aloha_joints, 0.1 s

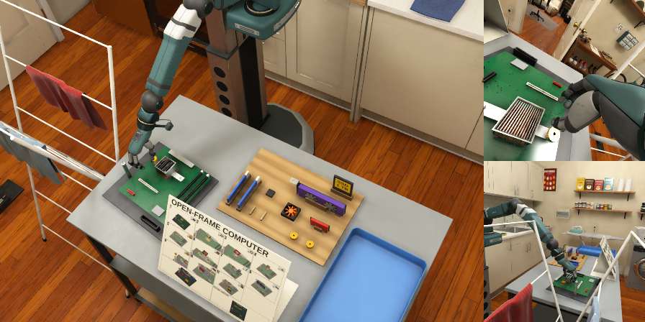R joints 95 63 69 10 12, 14 -729 79, 12 -5 -99, -26 -97 1, 32, tips 15 23 124, 24 70 125, 6 70 125. Torso joints 750. Base. Camera 986 -1328 1547, -38 43 -82, 83 55 -9
[1.663, 1.108, 1.197, 0.167, 0.214, 0.33, 0.015, 0.023, 0.124, 0.024, 0.070, 0.125, 0.006, 0.070, 0.125, 0.750, 0.000, 0.000, 0.000]

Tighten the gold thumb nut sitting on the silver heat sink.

[1.663, 1.108, 1.196, 0.166, 0.214, 0.33, 0.015, 0.023, 0.124, 0.024, 0.070, 0.125, 0.006, 0.070, 0.125, 0.750, 0.000, 0.000, 0.000]
